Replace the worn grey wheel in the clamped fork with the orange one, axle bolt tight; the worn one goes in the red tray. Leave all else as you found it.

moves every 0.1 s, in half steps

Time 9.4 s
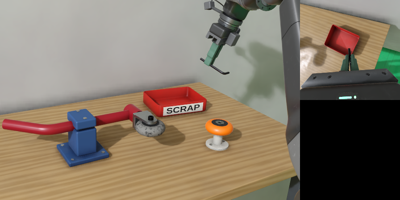C522 R547577528463592512560514579006e567507431

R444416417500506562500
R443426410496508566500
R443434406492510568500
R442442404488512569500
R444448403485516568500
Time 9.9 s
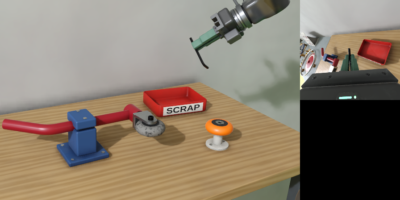C522 R534560507422561514550547573006e576493410

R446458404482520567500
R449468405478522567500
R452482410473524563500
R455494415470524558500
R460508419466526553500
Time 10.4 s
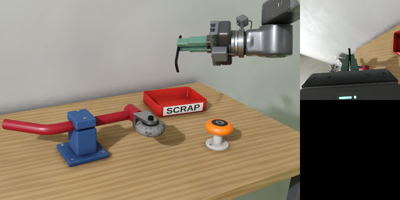C522 R519553481404509528522585548006e578487394

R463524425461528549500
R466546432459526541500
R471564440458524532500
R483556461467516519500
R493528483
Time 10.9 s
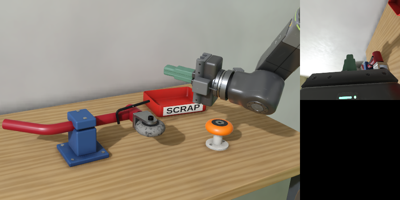C522 R512565467412494547502599515000e576487393

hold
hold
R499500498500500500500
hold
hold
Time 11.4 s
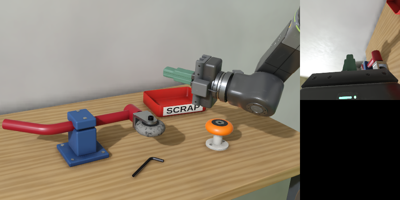C522 R512566467412495547501599514000e576487394

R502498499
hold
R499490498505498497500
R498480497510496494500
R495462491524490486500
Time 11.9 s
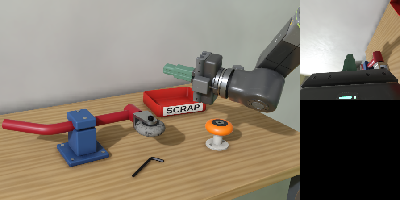C522 R512563466411495545504598519000e576486392

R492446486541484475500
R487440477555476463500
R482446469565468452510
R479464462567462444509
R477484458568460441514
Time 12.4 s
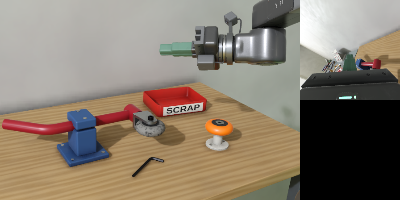C522 R508551459403515521526566571000e577483375

R476504456565458441500
R477520455564454439521
R479534454562450438500
R481546453558446440506
R483560457555444442500
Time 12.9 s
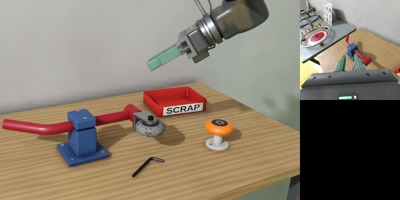C522 R502559447420560500504504600027e578483367

R484570459552440441503
R487582459549436440500
R488590463546432442500
R493600467538432445500
R496608472532434443500
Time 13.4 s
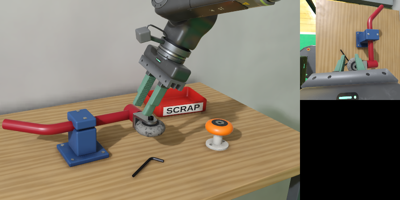C522 R499582437463593496441480578030e571483372

R500608479525440447500
R503604485518448454500
R504588491510460465500
R506568494506472474500
R505540497503486485500
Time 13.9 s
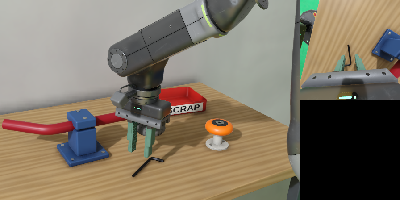C522 R499606434498600500412498547030e551488382

R503518498501494493500
R503506501
hold
R502498499500500500500
hold
